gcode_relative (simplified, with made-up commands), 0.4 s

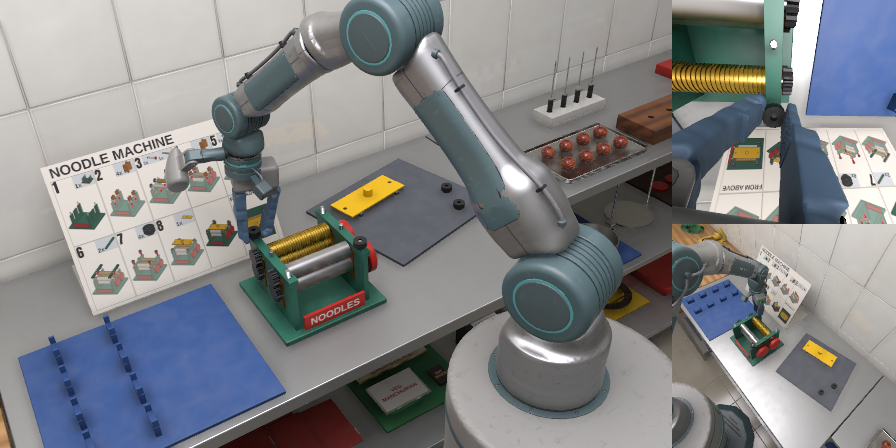R 625 104 145, 3 8 -100, 45 89 8, 23. Base. Camera -325 705 928, 62 -54 -57, -68 -73 -5

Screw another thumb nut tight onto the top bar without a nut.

G91 G1 X6.0 Y-8.5 Z-0.2 A-0.2 B-0.3 C-48.8 S0.0
